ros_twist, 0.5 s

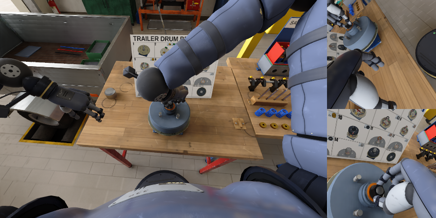R 402 -70 1007, 0 0 -100, 73 -68 0, 7, tips 13 32 124, 18 64 126, 6 44 69, -10 40 60, -21 40 54. L 390 250 987, 0 0 -100, 17 99 0, 75, tips 15 -2 124, 24 -92 125, 6 -92 125, -10 -40 66, -21 -39 60. Base. Head -7 56. Camera 121 -8 1393, 55 -7 -83, -13 -99 0

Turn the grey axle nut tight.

right_twist: {linear: {x: -0.001, y: 0.000, z: 0.000}, angular: {x: 0.00, y: 0.00, z: -1.64}}
right_gripper: {position: 0.000}
right_thumb: {thumb_x: 0.004, thumb_y: 0.002, thumb_z: -0.002}
right_index: {index_x: 0.000, index_y: 0.000, index_z: 0.000}
right_middle: {middle_x: 0.000, middle_y: 0.000, middle_z: -0.008}
right_ring: {ring_x: 0.000, ring_y: 0.002, ring_z: -0.005}
right_little: {little_x: -0.002, little_y: 0.002, little_z: -0.005}
left_twist: {linear: {x: 0.000, y: 0.000, z: 0.000}, angular: {x: 0.00, y: 0.00, z: 0.00}}
left_gripper: {position: 0.075}
left_thumb: {thumb_x: 0.000, thumb_y: 0.000, thumb_z: 0.000}
left_index: {index_x: 0.000, index_y: 0.000, index_z: 0.000}
left_middle: {middle_x: 0.000, middle_y: 0.000, middle_z: 0.000}
left_ring: {ring_x: 0.000, ring_y: 0.000, ring_z: 0.000}
left_little: {little_x: 0.000, little_y: 0.000, little_z: 0.000}
cmd_vel: {linear: {x: 0.000, y: 0.000}, angular: {z: 0.000}}
head: {pan: 0.00, tilt: 0.00}
